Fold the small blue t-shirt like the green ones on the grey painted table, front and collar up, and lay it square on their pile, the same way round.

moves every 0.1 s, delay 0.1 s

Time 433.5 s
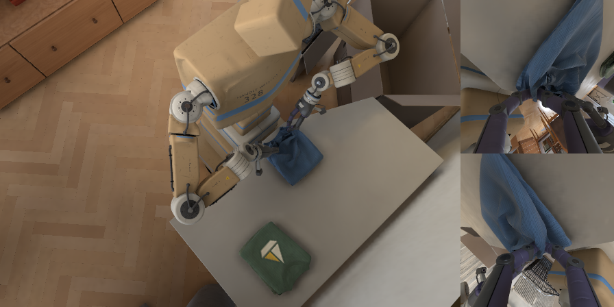C574 R540792338553579532415550518000t500497646i500513647e466730275 L559793360460579453504450413000t500503645i500487645e635741417

hold
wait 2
R498499501t500520488i500470484 Lt500483489i500527486
R498498501t500505494i500484492 L499498502t500497496i500514494
R497497501t500488499i500501499 L499497502t500512500i500498500
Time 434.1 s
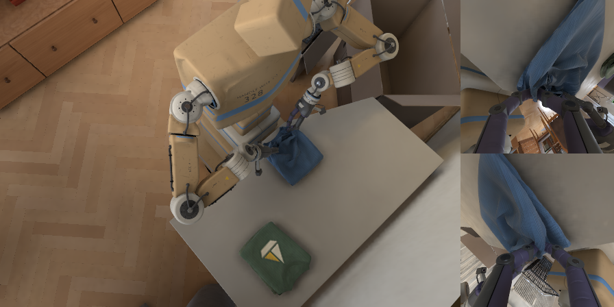C574 R540792338553579532415550518000t500497646i500513647e466730275 L559793360460579453504450413000t500504645i500487645e635741417

Rt500482500i500508500 L499497503499499500500t500517501i500491502
R497498501t500482501i500512502 L499497503t500517501i500488502
R497497501t500490500i500509501 L500498503t500509501i500492502
R497497501500501500500t500498500i500503500 L500498502t500502500i500497500
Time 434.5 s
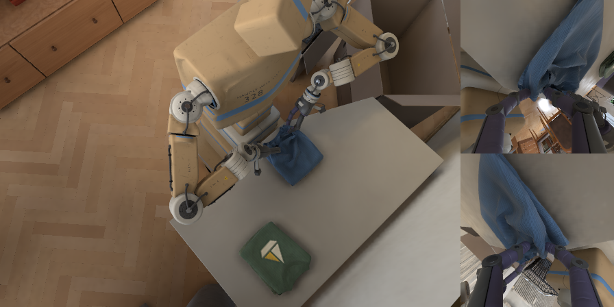C574 R539792338553579532415550518027t500477646i500521647e465730275 L559792361460578452504450414027t500522646i500479647e636741418

R498497501 L499497503
R498498501 L499497503t500499500
R498498501
L500498502
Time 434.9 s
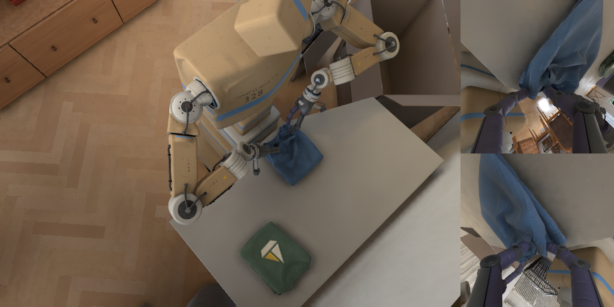C574 R538791338553579532415550518026t500478646i500521646e464729275 L559791362460578452505450414027t500522646i500479646e636741418

R499498501
hold
hold
L499499500
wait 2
